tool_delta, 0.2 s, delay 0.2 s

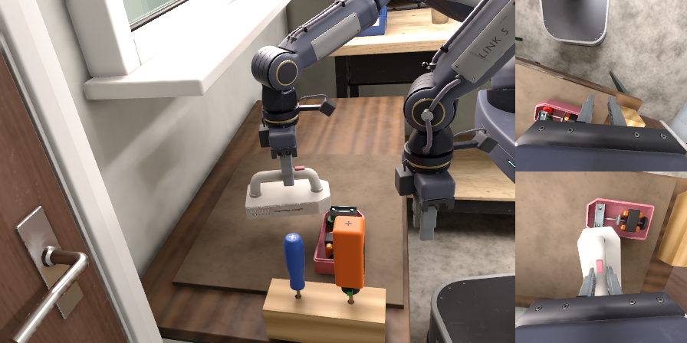R -2 468 759, 0 100 0, -5 0 -100, 18. L 210 491 588, 0 100 0, 0 0 -100, 25. Camera 625, -7 51 86, 99 14 0

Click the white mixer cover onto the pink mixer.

R520515498500500443482 L500500500500500500500
